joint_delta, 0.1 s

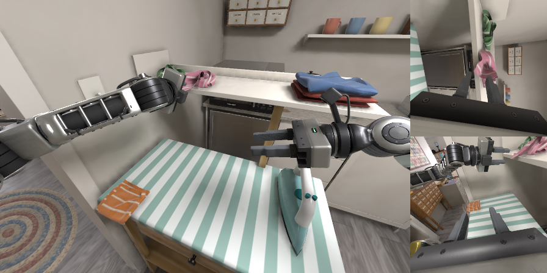R joints 64 66 -62 120 126 -36 -44, 420 -85 1164, 23 92 -30, 97 -25 -2, 48. L joints 80 39 -72 105 18 -65 -43, 633 141 1215, 97 -6 -24, 20 -37 91, 33. Torso joints 484. Base. Head 6 34. Camera 128 9 1376, 82 8 -56, 10 -100 0

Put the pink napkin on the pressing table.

L461486519503434486589500 B500500500
